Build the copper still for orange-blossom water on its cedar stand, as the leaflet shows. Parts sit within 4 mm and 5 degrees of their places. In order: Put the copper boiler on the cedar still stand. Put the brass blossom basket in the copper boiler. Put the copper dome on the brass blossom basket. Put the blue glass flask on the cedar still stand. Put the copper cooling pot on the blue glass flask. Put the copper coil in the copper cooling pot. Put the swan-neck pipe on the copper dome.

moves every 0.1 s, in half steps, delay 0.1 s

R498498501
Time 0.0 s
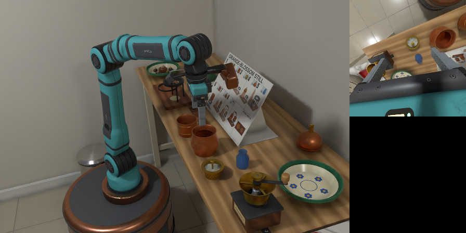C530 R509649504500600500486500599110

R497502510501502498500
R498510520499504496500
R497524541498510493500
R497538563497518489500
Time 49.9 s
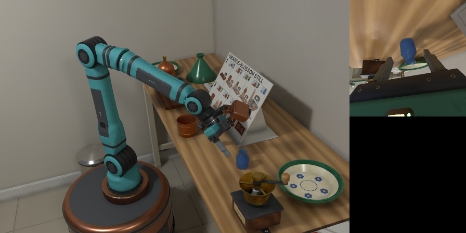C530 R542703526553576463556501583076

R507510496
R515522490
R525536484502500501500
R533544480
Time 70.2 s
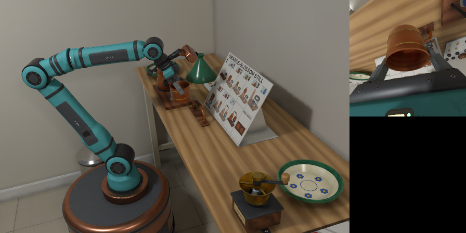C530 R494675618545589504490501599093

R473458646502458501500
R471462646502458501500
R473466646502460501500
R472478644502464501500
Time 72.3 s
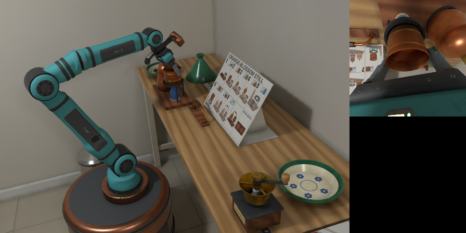C530 R485677669537590525445500583093

hold
hold
R500500500500500500515
hold
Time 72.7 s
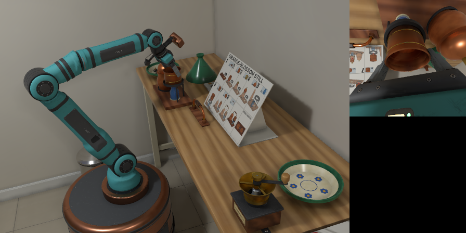C530 R485678669537590525444500583093

hold
hold
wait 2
R492486498
R486470492
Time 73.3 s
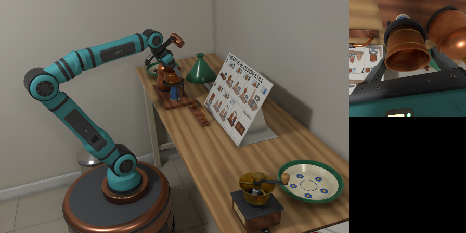C530 R485678669537590525444500583108

R479454488501504498500
R478444481499508498460
R493448473499512498460
R519454464499516496460
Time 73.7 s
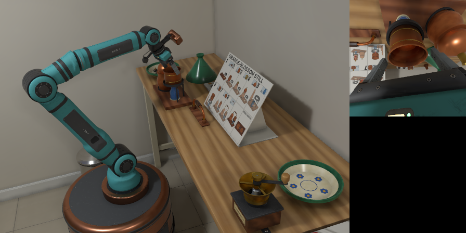C530 R482671667538589524446501584108

R551464452498522493500
R582472446496528491460
R606482455496534491471
R622494472494540490500
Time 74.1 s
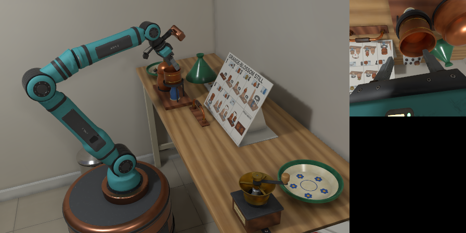C530 R490665659544588518457503590056

R629506499495544488500
R627512521495544488500
R614518538496542486500
R600518545495540488500
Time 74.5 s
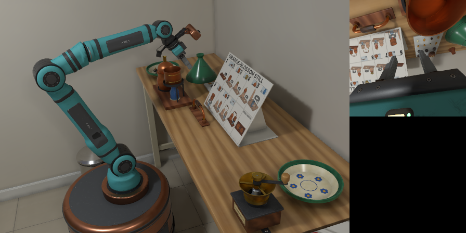C530 R510666659551586505479506598054

R585518545497536489500
R575518544497534489500
R574520548497536489500
R579524551497538489500
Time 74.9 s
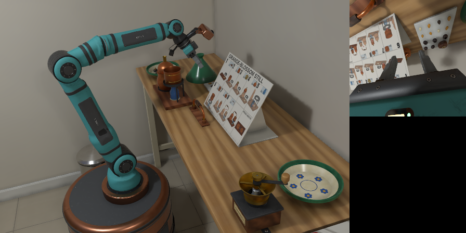C530 R524669666555583493500509600054

R584528555495542488500
R586530557496544486500
R586534557496544486500
R584534557496544486500
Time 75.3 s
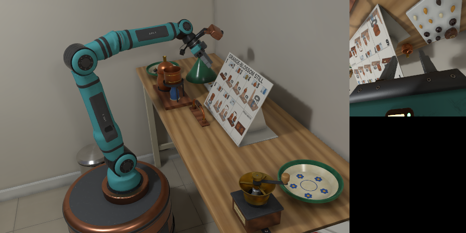C530 R537674675557579478523510597054

R580538554495544488500
R575540550497542489500
R567540544497538489500
R560538538496534491500
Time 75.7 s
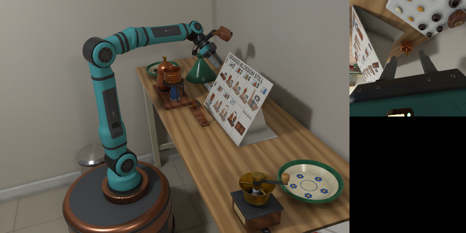C530 R550680683555575463546510588054

R567538529496534491500
R578542518497538489500
R590542490497542489500
R596536461495544488500
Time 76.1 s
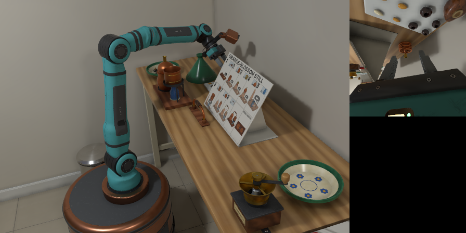C530 R562687688550571451563508577054

R592522426495544488500
R586512402495544488500
R575506388497542489500
R567508388497538489500
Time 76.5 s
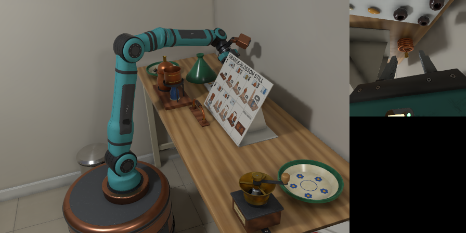C530 R576691678541567439580505560054

R555512399496532491500
R545518415496526493500
R531518436498518493500
R519518455497512495500
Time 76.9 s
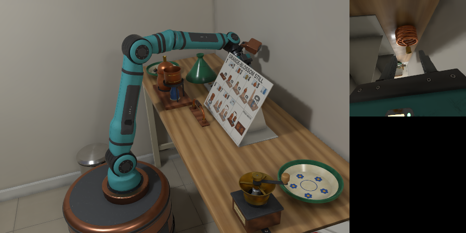C530 R586694663533565431590502545054

R510510474
hold
hold
hold
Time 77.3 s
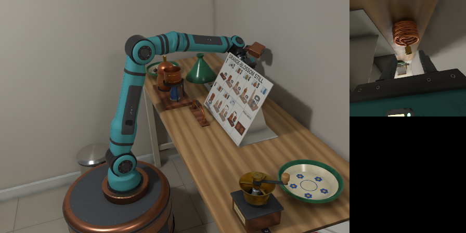C530 R588696659531564430591501541054

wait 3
R497498497
hold
hold
R499496498
hold
hold
R506504487502502501500
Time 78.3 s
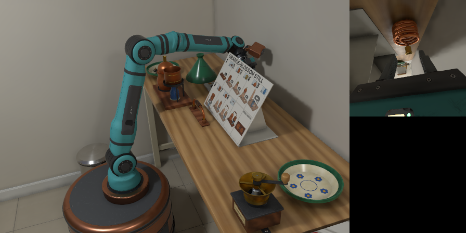C530 R588696658531564429591501541054

R510514478
R518526466
R520532460
R517530463
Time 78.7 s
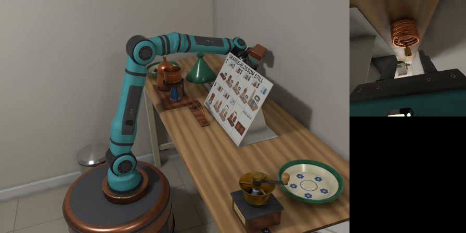C530 R590699654530564430592501540054

R511524470
R505514481
hold
hold
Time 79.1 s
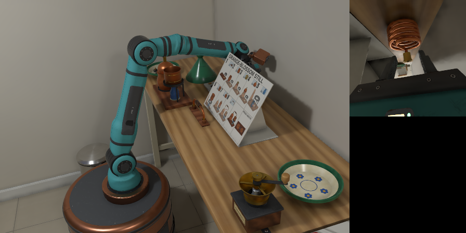C530 R592703651530564430592501540054

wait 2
R499496498500500500460
R499496498500500500460
R499496498500500500460
R499498498500500500476
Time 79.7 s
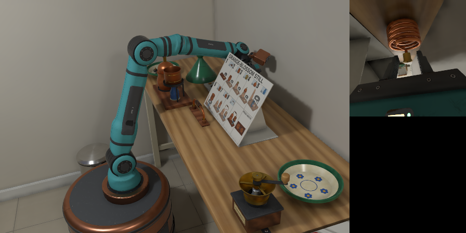C530 R592703651530564430592501540023

hold
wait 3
R496482501
R492464508
R480438526500496500500
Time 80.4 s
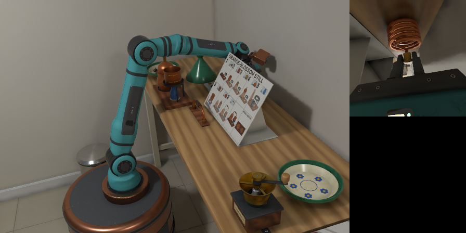C530 R592702651530564429592501540022

R468420547501490498500
R455410572501484498500
R443406590501478498500
R436408600500472500500
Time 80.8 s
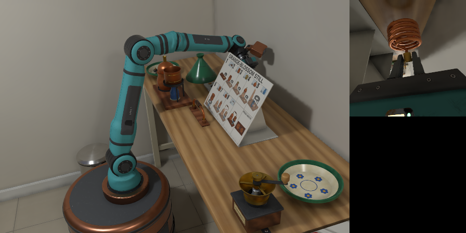C530 R588692657533564431590501544022

R432410601500470500500
R425410595500470500500
R418412585500472500500
R407412573500468500500
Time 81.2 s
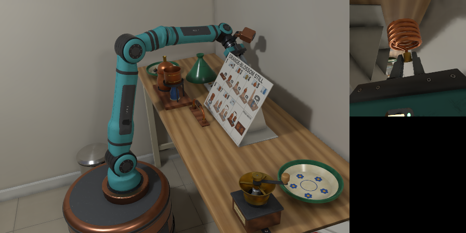C530 R578678673544564437582501557022

R398414560500464500500
R398422544500460500500
R403432529502460501500
R414444517502460501500
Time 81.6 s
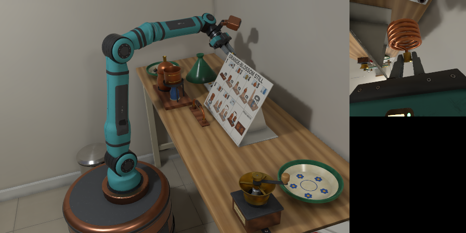C530 R561664684556564447568501573022

R421452509502462501500
R418456504500460500500
R413456498500456500500
R408458493500454500500
